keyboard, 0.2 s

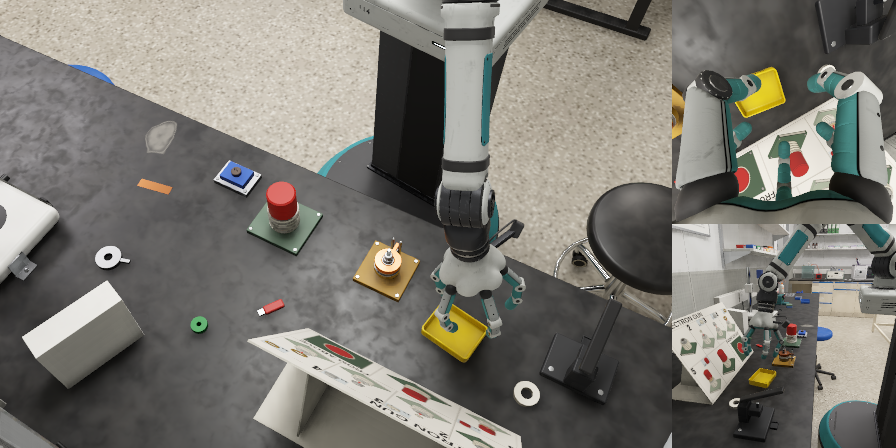R 229 1017 486, 21 96 -20, -32 -13 -94, 91, tips 0 -54 147, 52 -16 146, 31 43 146, -31 44 147, -51 -16 147. Base. Camera 1153, -1 84 54, 100 1 0

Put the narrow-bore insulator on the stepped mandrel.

> d30 f11 s29 i7 e3 l13
